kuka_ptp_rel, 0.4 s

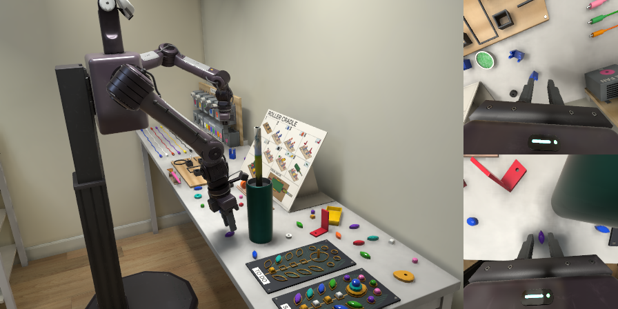R joints 50 106 -95 116 -33 -8 89, 283 -474 839, 21 2 -98, 9 -100 0, 29. L joints 102 31 -126 79 -63 15 113, 559 224 918, 0 0 -100, 43 90 0, 28. Torso joints 779. Base. Camera -103 -1484 1460, 35 88 -33, 92 -39 -5

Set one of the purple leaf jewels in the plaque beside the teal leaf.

R: PTP_REL {A1 -1.21, A2 -2.59, A3 -1.53, A4 -2.58, A5 2.68, A6 0.01, A7 -1.21}
R: GRIP(0.0)
L: PTP_REL {A1 0.01, A2 0.05, A3 0.00, A4 0.05, A5 0.02, A6 -0.02, A7 0.00}
